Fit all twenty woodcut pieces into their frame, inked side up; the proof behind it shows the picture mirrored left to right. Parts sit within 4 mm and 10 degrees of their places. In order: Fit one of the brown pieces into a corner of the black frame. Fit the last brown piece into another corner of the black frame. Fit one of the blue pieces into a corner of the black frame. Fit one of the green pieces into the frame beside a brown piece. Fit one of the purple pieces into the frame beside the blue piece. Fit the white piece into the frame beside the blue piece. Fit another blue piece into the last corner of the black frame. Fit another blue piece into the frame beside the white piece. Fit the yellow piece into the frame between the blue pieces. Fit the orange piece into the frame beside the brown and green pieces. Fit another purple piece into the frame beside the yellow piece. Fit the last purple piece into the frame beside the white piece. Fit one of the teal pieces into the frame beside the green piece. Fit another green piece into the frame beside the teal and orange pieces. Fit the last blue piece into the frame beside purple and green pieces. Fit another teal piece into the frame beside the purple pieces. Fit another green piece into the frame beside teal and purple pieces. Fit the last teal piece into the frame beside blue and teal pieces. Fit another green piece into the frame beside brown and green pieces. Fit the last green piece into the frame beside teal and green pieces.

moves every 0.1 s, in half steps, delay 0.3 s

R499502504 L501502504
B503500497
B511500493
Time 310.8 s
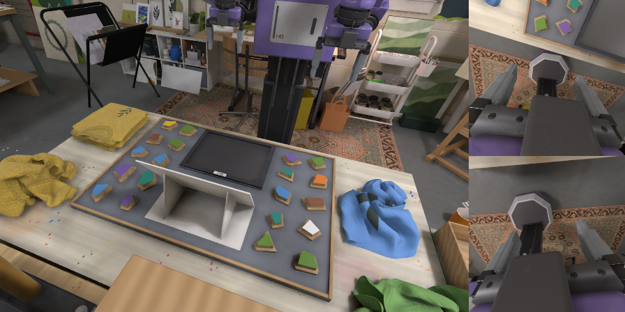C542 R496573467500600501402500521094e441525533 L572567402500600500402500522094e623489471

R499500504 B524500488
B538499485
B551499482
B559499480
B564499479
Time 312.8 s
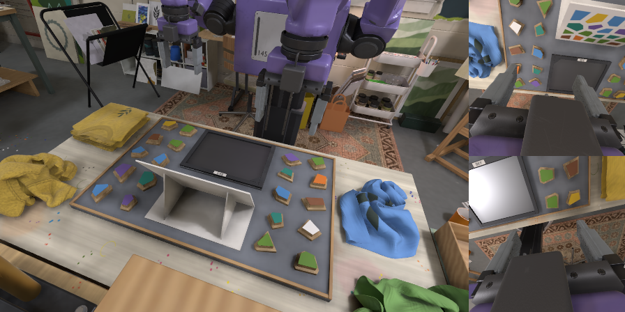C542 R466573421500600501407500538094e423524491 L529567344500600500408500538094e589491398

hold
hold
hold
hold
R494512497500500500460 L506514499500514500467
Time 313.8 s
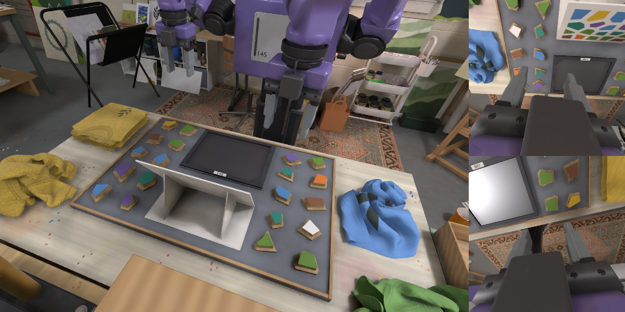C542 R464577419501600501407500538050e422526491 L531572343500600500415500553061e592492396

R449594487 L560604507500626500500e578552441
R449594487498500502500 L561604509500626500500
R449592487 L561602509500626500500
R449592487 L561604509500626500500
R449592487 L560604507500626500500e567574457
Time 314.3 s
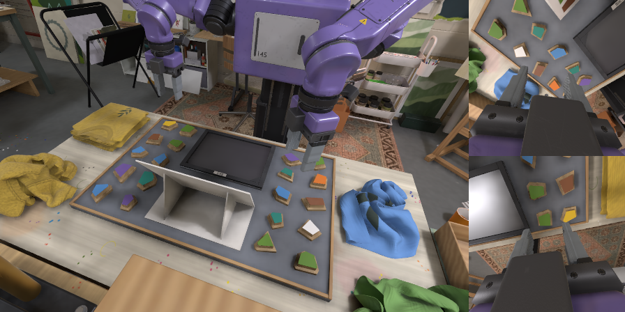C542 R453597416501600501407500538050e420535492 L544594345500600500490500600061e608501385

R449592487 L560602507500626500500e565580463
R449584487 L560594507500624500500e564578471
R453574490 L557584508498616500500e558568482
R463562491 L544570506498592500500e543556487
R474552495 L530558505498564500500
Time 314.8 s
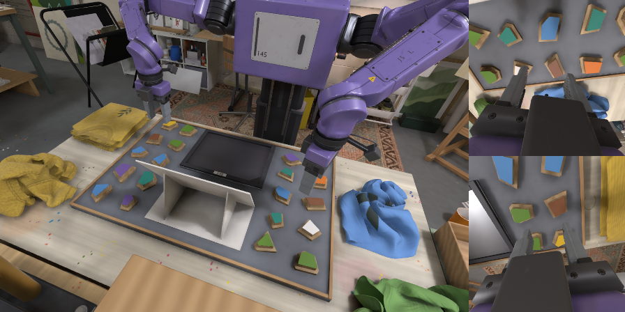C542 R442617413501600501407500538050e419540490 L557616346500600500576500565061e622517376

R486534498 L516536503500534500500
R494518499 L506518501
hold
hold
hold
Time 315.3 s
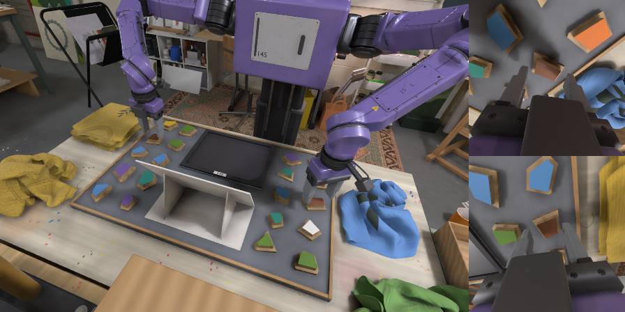C542 R437627412500600501407500538050e419541488 L564627347500600500597500524061e628525374

hold
R502512498498500500500
R502526500
R502532500
R500528500
R500520500
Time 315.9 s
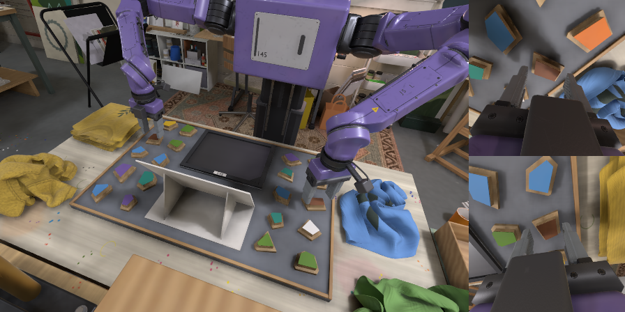C542 R437629412500600500407500538050e419541487 L564628347500600500597500524061e628525374

R500512500500500502500
R502506500
R502502500500500500483
R500500500500500500500
hold
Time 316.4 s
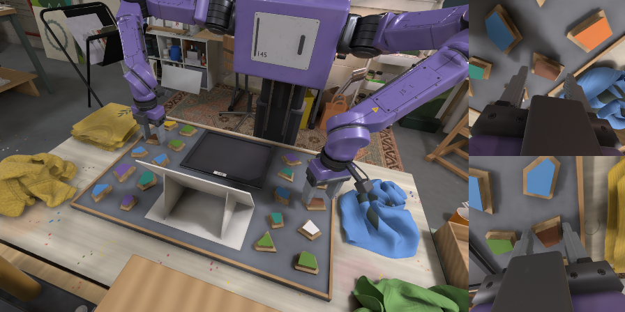C542 R437634412500600500407500538050e418541485 L564628347500600500597500524061e628525374

R500498500500500500497
R500496500
R500478500e500506514
R504458501500498500500
R520440503500486500500
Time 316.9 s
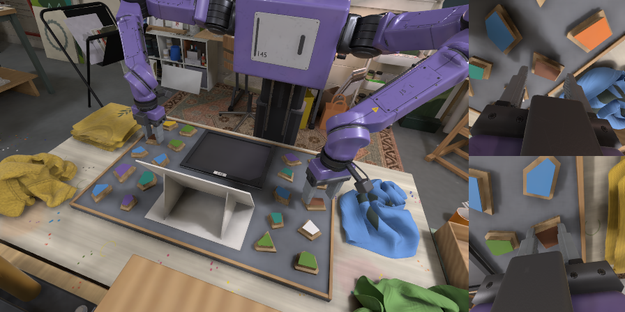C542 R437634412500600500407500538035e418541485 L564628347500600500597500524061e628525374

R542436505500470500500
R588452509500436500500
R628470513500408500500
R655488517500388500500
R664496517500382500500e507470416
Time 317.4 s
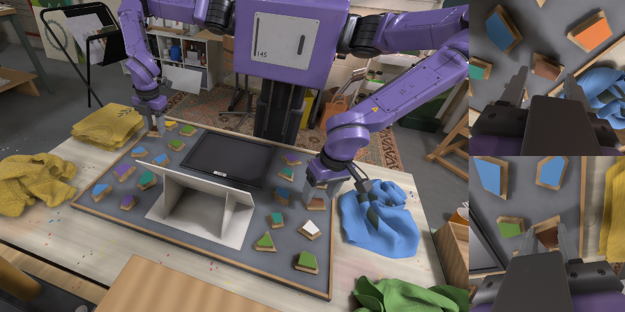C542 R443623413500600499402500522035e419541489 L564627347500600500597500524061e628525374

R663504519502382498500e515472393
R655510517500388498500e525478381
R623522516500410498500e527490393
R587530511500436498500
R548524506500466498500
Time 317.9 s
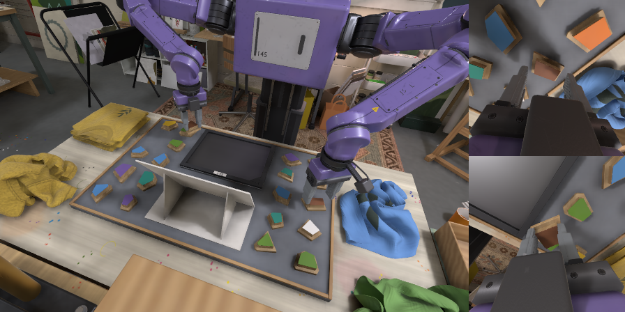C542 R477622416499600500419499441035e421534469 L564627347500600500597500524061e628525374

hold
R504504501
hold
hold
R500512498 L502506500
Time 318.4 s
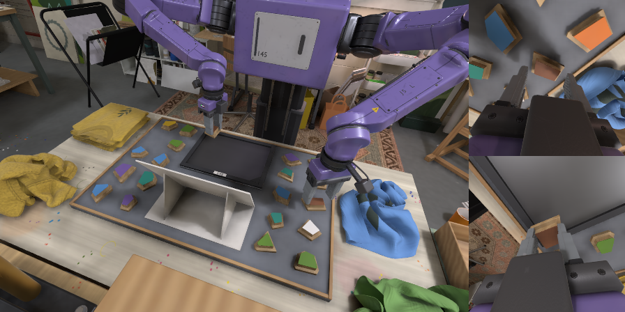C542 R489626418500600500440500420035e425534458 L564628347500600500597500524061e628525374

R498524498500502500500 L504514501
R498530498 L504518501
R498526498 L502520500
R500518500 L500520500
R500512502 L500522500
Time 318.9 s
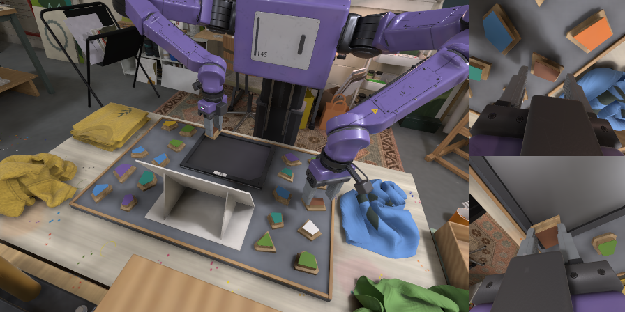C542 R488629418500600500439500421035e425535457 L564629347500600500597500524061e628526373

R499508504 L500518500
R499506504 L500512500
R499504504 L500506500
R499504504500500500510 L500502500500500500483
R499504504500500500503
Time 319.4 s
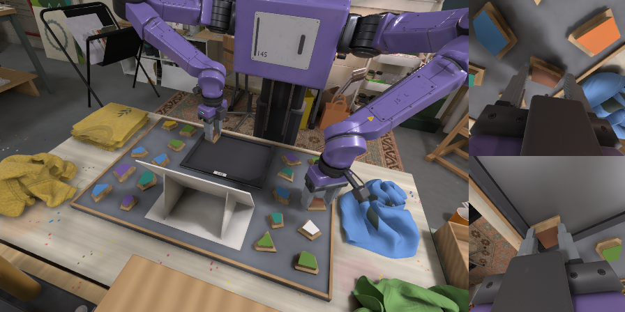C542 R488632418500600500439500421035e425537456 L564633347500600500597500524061e626528372

hold
L500500500500500500497
L500500500
hold
R498496498 L500496500
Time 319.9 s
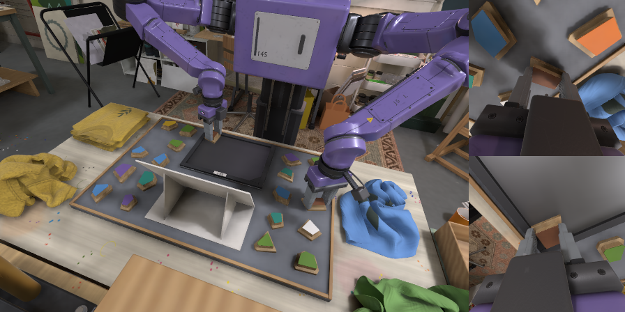C542 R488632418500600500439500421038e425537456 L564634347500600500597500524046e626528372

R500480500 L500478500
R498460498e497484518 L500458502
R486448489500508500500e495480528 L494440513500502500500
R466450472500518500500e489484537 L485438528500504500500
R433464441498538498500e489492539 L470452554500508498500
R400480413496554497509e487502536 L456474575500512498500
R376490395494566497500e492504525 L445488592500514498500
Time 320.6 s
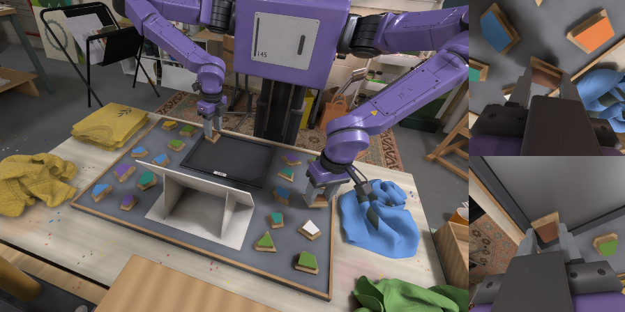C542 R487626417500600500437500422038e424534461 L564627348500600500597500524046e628524375

R369494389494570497500e497504508 L442494597500514500500
R369496389494572497500e502504490 L444496600502514500500e450484495
R369496389494572499500e507504475 L446498600502516500500e444486494
R370498387494572499500e511504461 L446500600502516500500e438486497
R370500386492572501500e517506448 L444500598502516500500e429484500
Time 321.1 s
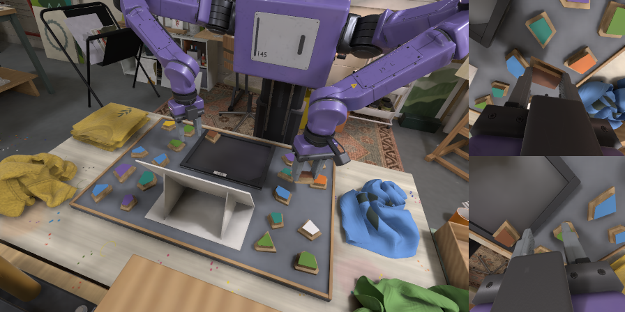C542 R464622398502600497411500455047e422534465 L554621365501600499599499515046e620518375

R368504387492572501500e523512437 L444502598500514502500e422486502
R368504387491572503500e529518428 L444504598500514502500e418490504
R371506390491570503500e535530417 L446506596500514500500
R380510396493566503500 L449508593502514500500
R405524416493552503500 L459518572502510500500
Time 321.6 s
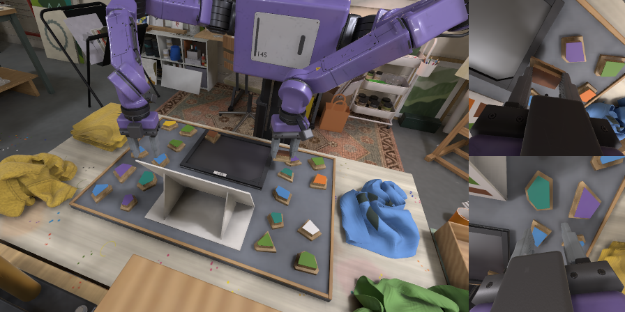C542 R436622373500600492400500508047e426536453 L541621387501600499600499504046e604514375

R433536441495536503500 L471526550502508502500
R467532470497520504500 L485522526
hold
R499506496
hold
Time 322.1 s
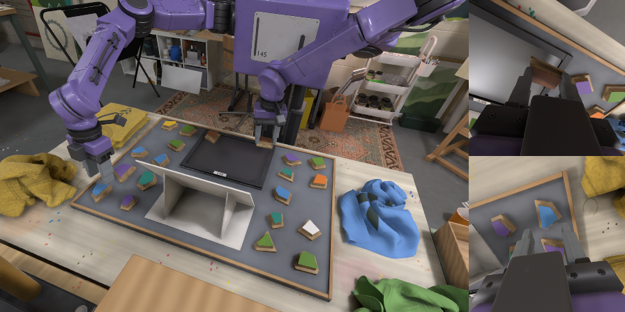C542 R414626355495599490412500547047e435545438 L532625403501600500600499495046e589515376

hold
R500508498498496500500 L500512498
R500514498 L500522498
R500518498500496500500 L500528498
R500520498500498500500 L500526498
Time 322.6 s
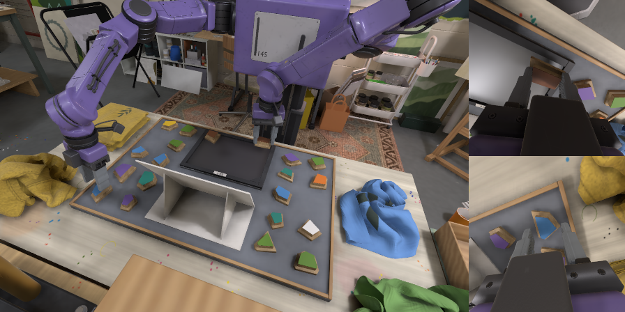C542 R413627354494599489413500549047e436546437 L532626404500600500600500495046e588515376

R500520498 L502520500
R498522500 L502514500
R498518500 L504508503
R498512500 L504504503
L504504503
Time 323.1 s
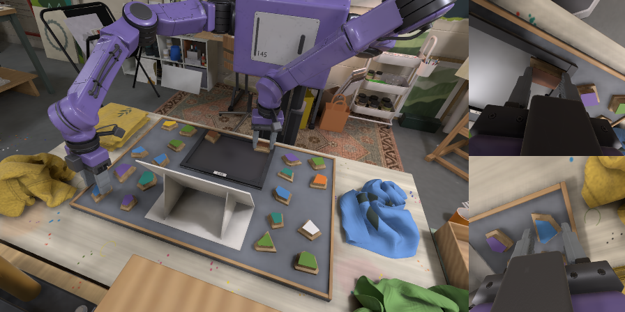C542 R413632354494599489412500547047e436549436 L532631403500600500600500495046e586518376

R500502500500500500483 L504504501500500498510
R502500500
hold
L500500500
hold
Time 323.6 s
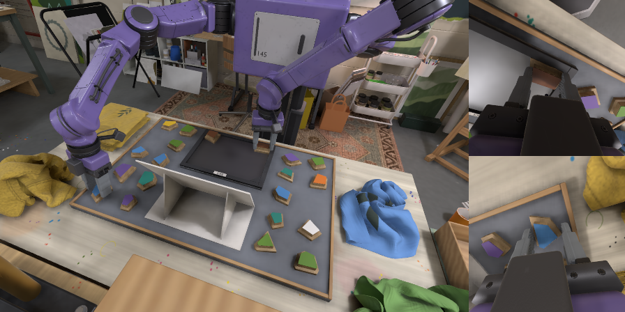C542 R413634354494599489412500547032e437550436 L532632404500600500600500495055e585519376

L500500500500500500493
hold
hold
R500496500 L500496500
R500478500 L502478500
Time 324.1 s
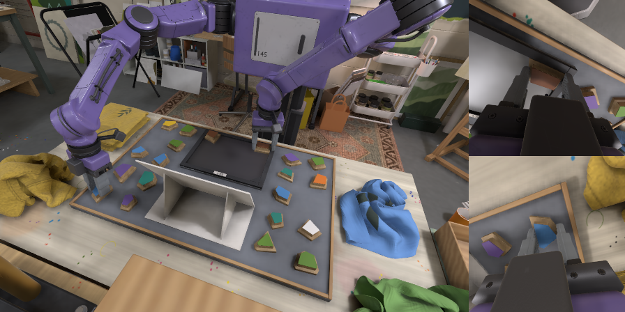C542 R413634354494599489412500547032e437550436 L532632404501600500600499495049e585519376

R502458502500498500500 L502458498e528480503
R509442516500494500500 L504448487502498500500
R524438535500486500500 L508450467502496500500
R561454559500472500500e454444575 L515464427502492500500
R600474577500458500500e452452585 L521480394504488501500
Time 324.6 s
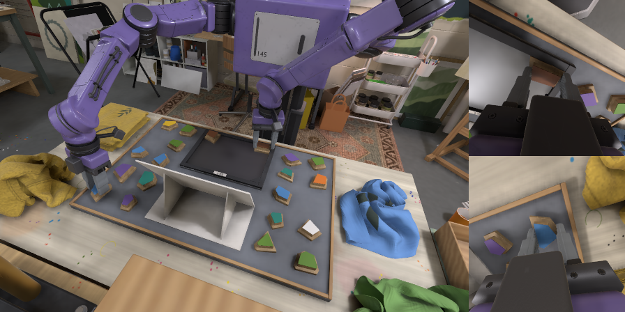C542 R413630354494599489411500546032e435546437 L533628403500600500600500495049e589516376

R633490576500450500500e463464573 L525490370504486499500
R651494563502446500500e479474549 L527496361506486499500
R663496545502446498500 L523496360504486499500
R667496532502446498500 L519498359504486501500
R667498521502446498500e517486473 L513498360504486501500e527538486
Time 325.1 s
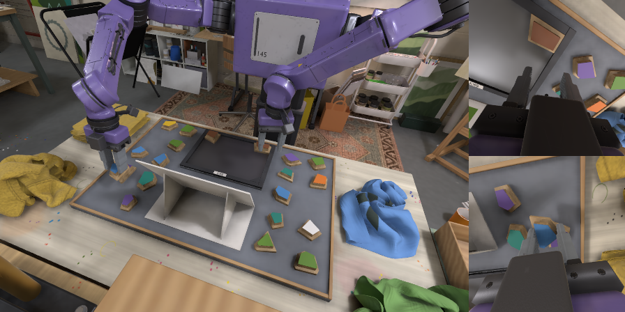C542 R431622367497599487403500522032e427536453 L536622385500600503600500502049e605518373

R668500516500444498500e526490456 L509500359504484501500e513542484
R669502510500444498500e534494443 L502500360504484501500e495544485
R668502503500444498500e546494433 L494502361504484501500e475546483
R666504501500446500500e556500425 L482504363504486501500
R667504497500446500500e565506420 L467504364504486501500
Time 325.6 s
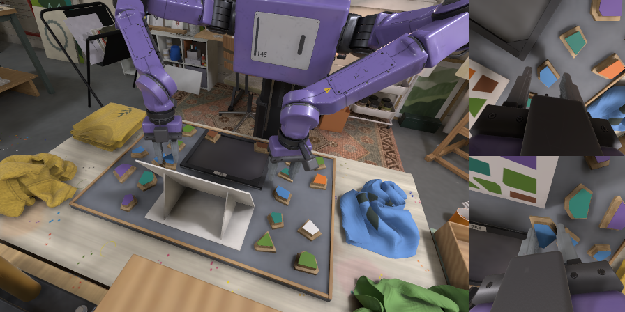C542 R466621373502599487402500482032e431533447 L540621354499600507599500513049e610526370

R663506494500448498500e573512420 L447504375504486501500
R652508492500450498500e576514426 L432508390502486500500
R621516493500460498500e565520441 L432522423502490502500
R584522497500472498500e548522458 L443534455500492502500
R543518497e524520478 L465532482
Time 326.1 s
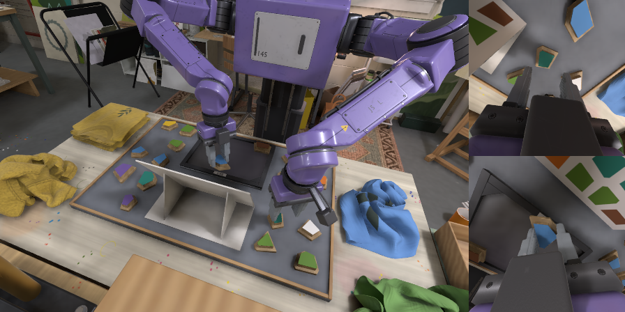C542 R502622373507599490417500444032e445533430 L534622325498599512597499524049e594540367

R518510499e510510492
hold
hold
hold
R498510500498500502500 L496506501500502502500
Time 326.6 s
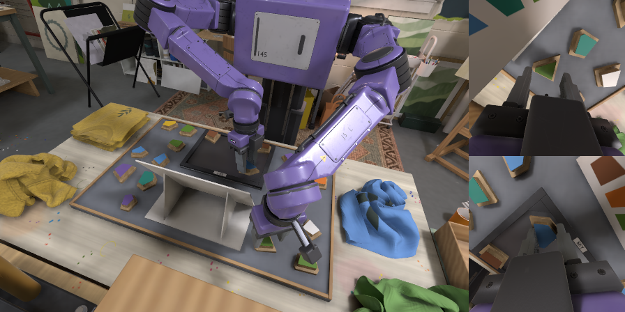C542 R517626372509599491427501432032e452537424 L526627316497599512596499528049e582550369

R498520500 L493512503500504502500
R498526500 L495518503
R500524500 L498520502498504500500
R500518498 L500522502
R500514498 L499522504
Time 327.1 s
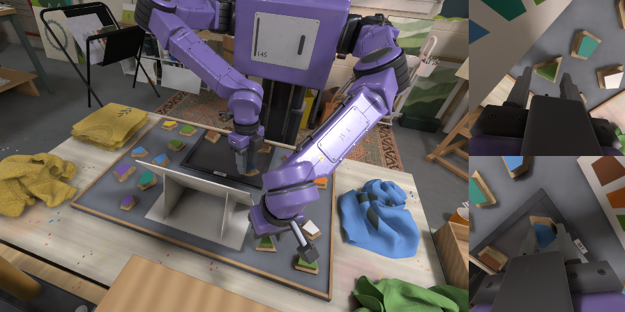C542 R516628372508599490427500432032e452538424 L525628317496599512596500527049e581551370

R500508498 L499518504
R500506498 L500512502
hold
R500502498500500500503 L500502500500500500483
hold
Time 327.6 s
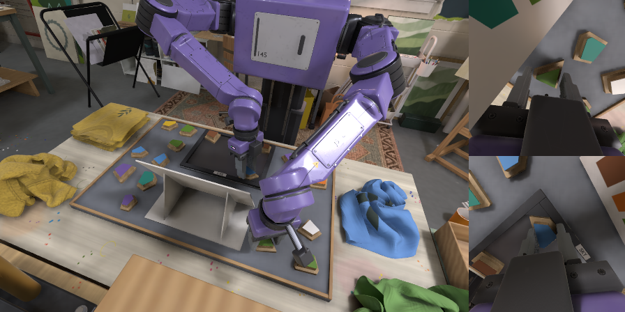C542 R516631371508599490427499432032e453539423 L525633317497599511597500526049e581553370

hold
hold
R500498500 L500496500
R500480500 L500478500
R498460502e492480509 L502458502500498500500
R485448503502504500500e483472517 L514442513500486500500
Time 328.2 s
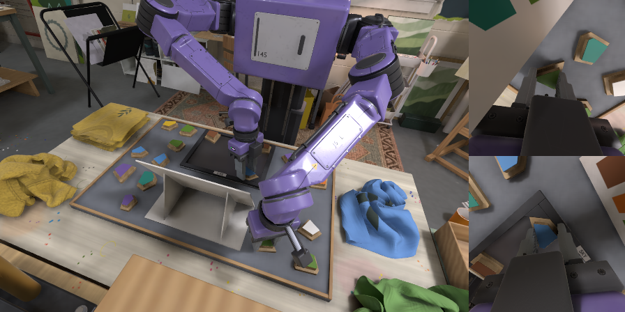C542 R516632371508599490427499432035e453539423 L525633317497599511597500526034e580553370

R466452510502512502500e473472524 L529440532500472500500
R434466515502522502500e459474535 L542454562500448500500
R409480520504530503500e447478547 L550474594500430500500
R413492519504528503500 L546490596502432500500e595428503
R445498513502518500500 L529496566502456500500e573482499
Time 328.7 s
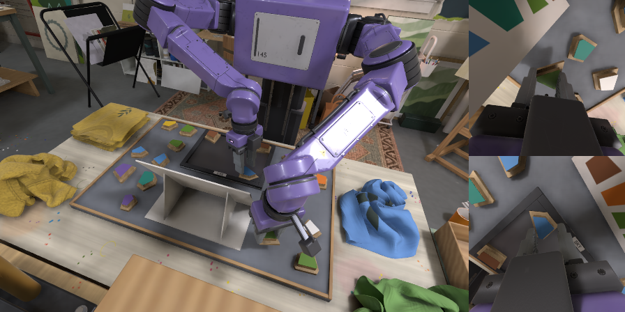C542 R513623372507599491424499435035e449534427 L527624320496599510594500535034e591540368

R479500504 Le552532491
Le539556489
Le532566489
L500502498e530570493
Le521570494
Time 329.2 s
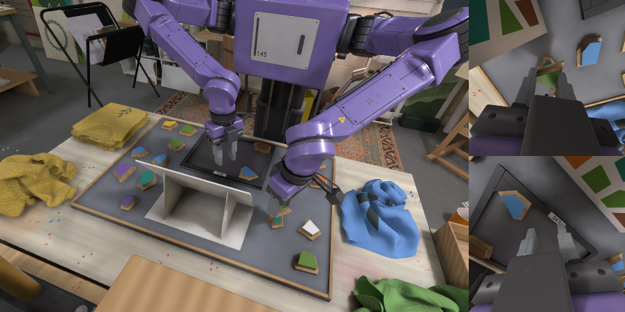C542 R500622375506599491416500446035e442532433 L534621334492599508576501565034e607536367

Le521568498
R500500502500502500518e498504502 Le516568501
R469500505502512500500e487498516 L496502534500476500500e525550507
R423494511504526503500e467488537 L487496587500440500500e538514505
R379496515504538503500e451488558 L468496636500408500500e528482505
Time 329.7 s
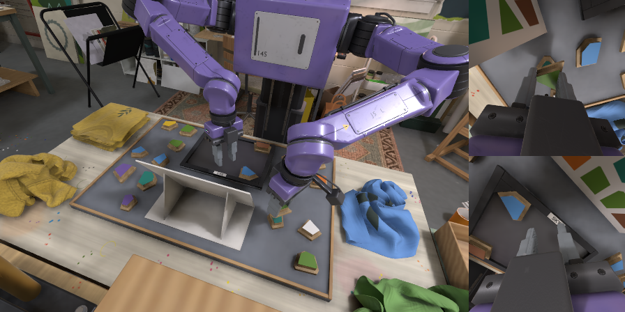C542 R500622375505599491416500446035e442533433 L534622334492599509576500565034e612551366

R361496518504544503500e448492566 L446494657500394500500e498466500
R353498515504548501500e452498567 L425494657502390500500e459462493
R354498509506548501500e459502560 L413498649502388500500e422460494
R356500501506548501500e467508551 L404502639502388500500e391458497
R356502497506546501500e475510540 L397502634502388500500e364456508
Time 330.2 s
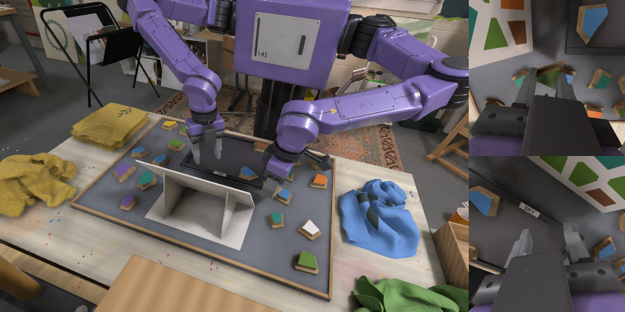C542 R480621377502600492406500467053e433531444 L528621356489599503533501595034e614549366

R357504495506548501500e481512529 L392502629502388500500e347456526
R357504491506548501500e487514518 L388504628502388500500e336458544
R358504485506546501500e493516507 L387506622500388500500e334464564
R363504480506544501500e497520493 L386506616500392502500e342478580
R385516482504538501500 L404510597500408502500e371496577
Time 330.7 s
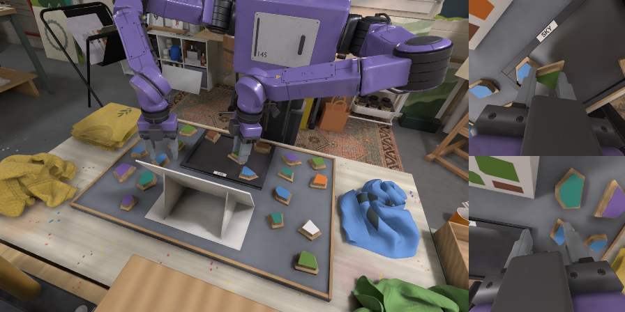C542 R449622377500600496400500502053e427533453 L506621385490599494452501588034e585540369

R417530485502528500500 L428518573500432502500e410510561
R455534490502516500500 L458520541502458502500
R483522495500508502500 L481514517
R497508495
hold
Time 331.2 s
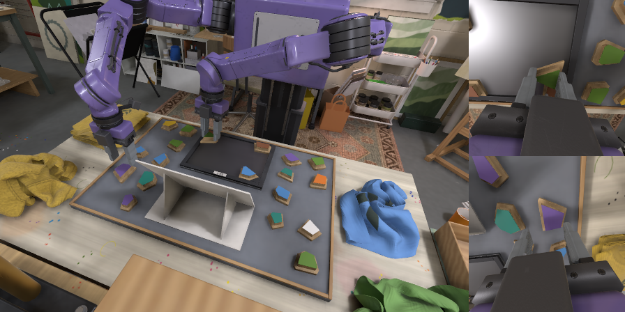C542 R423625373500600500405500531053e427539450 L485624407497599488407501537034e558539384

hold
R500500502 L500500500
R500508502500500498500 L502510500
R502514502 L504522499
R502520500 L504528499
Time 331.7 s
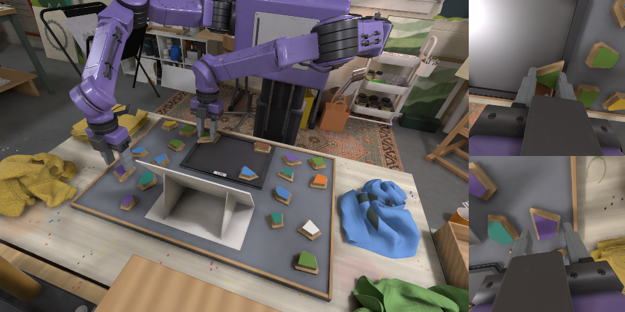C542 R422627373499600500406499533053e428539450 L484625408496599489405500532034e558539384

R502520500 L502526498
R500522500 L500518502
R500522500 L500514502
R500518500 L499508504
R502512500 L499504504
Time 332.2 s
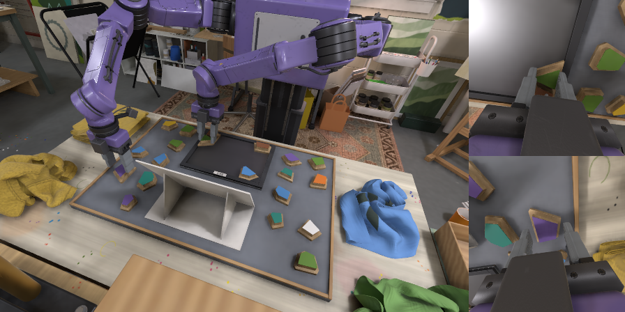C542 R422631373500600500406500533053e428541449 L484630408496599489405500532034e557541384

L497502504
R500502500500500500483 L497502504500498500503
Le500506500
hold
hold
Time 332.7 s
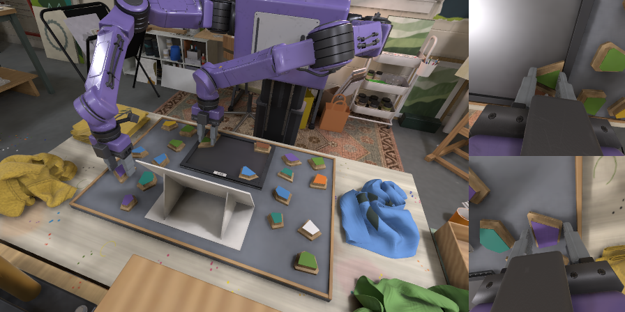C542 R422634373500600500406500533053e428542448 L484631408496599489405500532034e556542385

R500496500 L502496498
R502480500 L502478500
R504458501 L502460498500502500500
R518440503 L512450488500510500500e523474484
R540436505 L528454470500522500500e544480467
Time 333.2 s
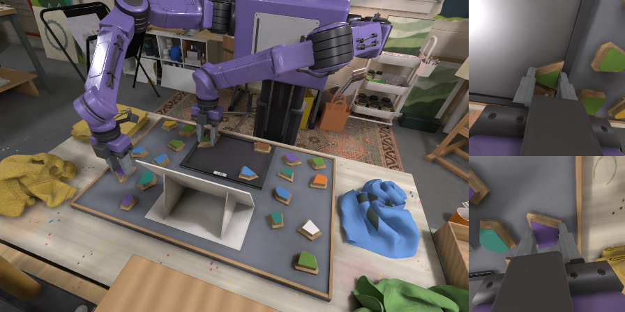C542 R422633373500600500406500533038e428542449 L484631409496599489405500532037e556542385

R582452506 L556468435502546500500e580498441
R621474507e509468497 L584482403504566499512e613508427
R647488508e515470484 L602492384505580497500e637520425
R655494509e523472476 L609496379505584495500e643526436
R656494511e530472467 L609496379503586494500e639532449
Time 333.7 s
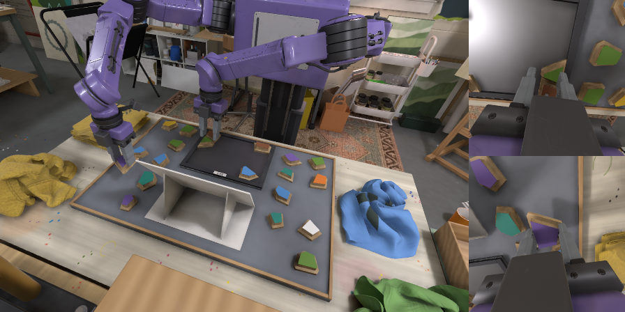C542 R431622374500600499406500533038e428534451 L489622402494599490412500548040e569539376

R654496513e536472458 L609496379501586494500e637532470
R654498513e543474451 L609498379501586494500e627532480
R654498513e553476444 L609500377501586494500e617530492
R654502511e559478441 L609504377501586494500e606528500
R654502511e568482437 L609504377499586494500e592526506
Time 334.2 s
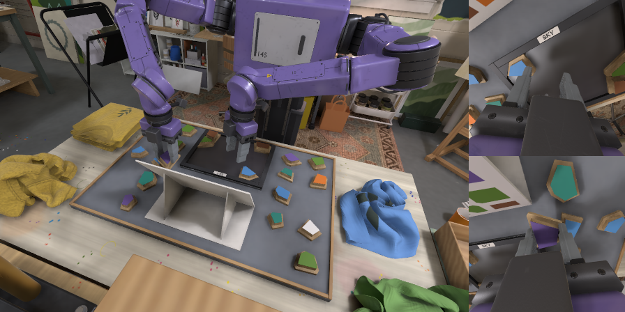C542 R464621376500600500406500533038e435527444 L512621376493600497458500591049e600545366

R652504513e576486436 L609504377499586494500e581524510
R652504513500498498500e584488438 L609504377497586493500e569522512
R650506512e590494441 L607504379497584493500e557520512
R642506511e589500445 L600510386497580495500e545520512
R614516510e575508456 L579522410497564495500e529522509
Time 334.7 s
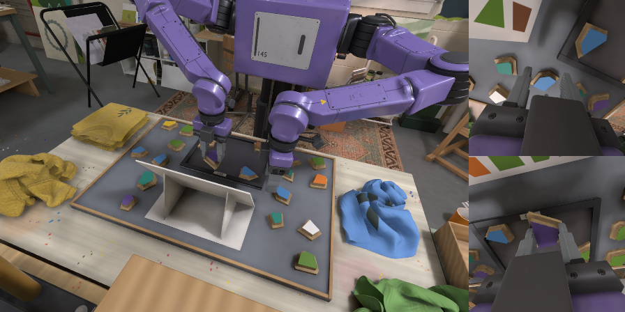C542 R497622379500600500406500533038e450523430 L536622349496600501521500598049e620551367

R576524507e555514467 L554536438496544497500
R538522503e530514481 L526532468498524498500
R514512500e512508492
Re502504498 L500504498
hold
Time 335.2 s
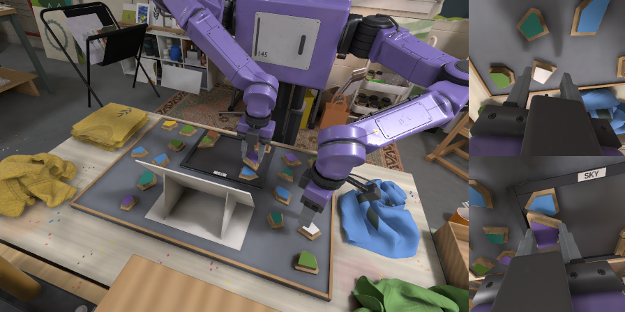C542 R523625381500600500405500532038e465524421 L555626329500600501564500577049e626556369

R500498502
hold
hold
R498510498500500502500 L498506500
R500520498 L498514498498500500500
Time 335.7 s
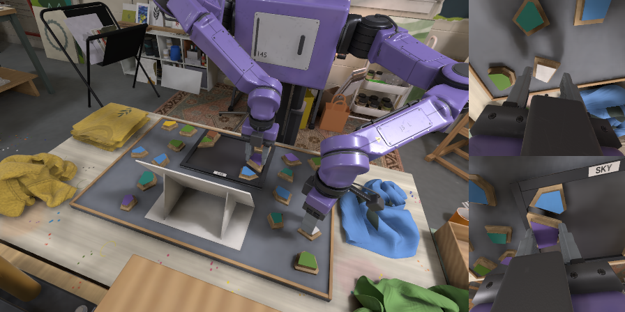C542 R524626381501600500405500532038e466525421 L555627328500600500566500575049e626556369

R500528498 L498520498
R502526498 L500522498
R500520498 L500522500
R500514498 L500522502
R500508498 L500518502
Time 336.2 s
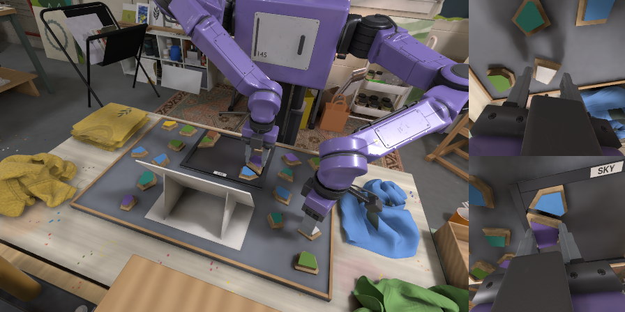C542 R524629381500600500405500532038e467527420 L555630328500600500566500575049e626557369

R501504496500502500500 L500512500
R501502496 L500506500
R500504498500502500503 L500502500500500500483
hold
hold
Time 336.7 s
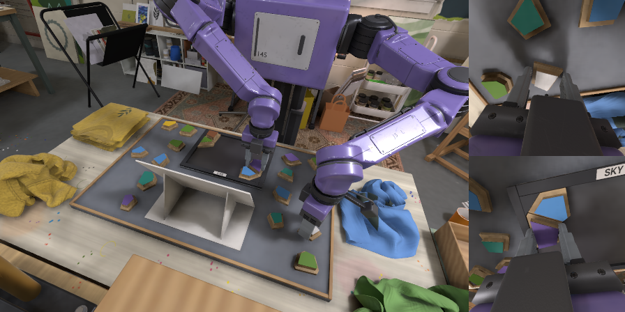C542 R524632380500600500406500533038e468528419 L555634328500600500566500575049e625558369

L500500500500500500497
R500496500 L500496500
R500478500e493492505 L500478500
R498458500e486480512 L498458502500498500500
R484446501e474472520 L488440510500486500500
